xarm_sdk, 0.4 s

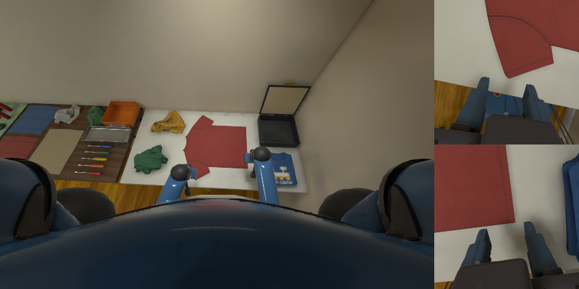R 398 -190 132, 26 0 -97, 0 -100 0, 45. L 318 150 131, 26 0 -97, 0 -100 0, 45. Base. Head 0 63. Camera 98 1 926, 45 0 -89, 0 -100 0
right.set_servo_cartesian([398.1, -189.8, 131.9, -179.9, -14.8, -0.2])
right.set_gripper_position(407)
left.set_servo_cartesian([317.6, 150.0, 131.5, 180.0, -14.9, -0.1])
left.set_gripper_position(409)
base.move(0.0, 0.0, 0.0)
head.move(0.1, 63.0)

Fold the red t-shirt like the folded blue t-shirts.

right.set_servo_cartesian([395.5, -190.1, 133.0, -179.9, -15.0, -0.2])
left.set_servo_cartesian([315.1, 149.9, 132.4, 180.0, -15.1, -0.1])
base.move(25.8, -0.7, -2.9)
